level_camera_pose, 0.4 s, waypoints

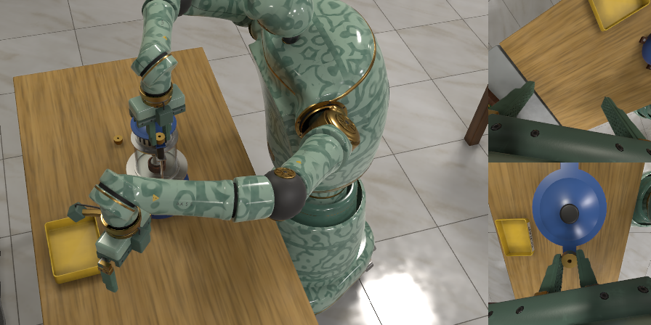R -137 1065 1001, 0 100 0, 86 0 51, 23. L -169 1072 679, 0 100 2, 42 -2 91, 110. Base. Camera 1361, 4 75 66, 100 -5 0
R466766500500600500586500551023 L458768420500600502542498591110 B500500500

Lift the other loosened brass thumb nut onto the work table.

R466766500500600501517499599000
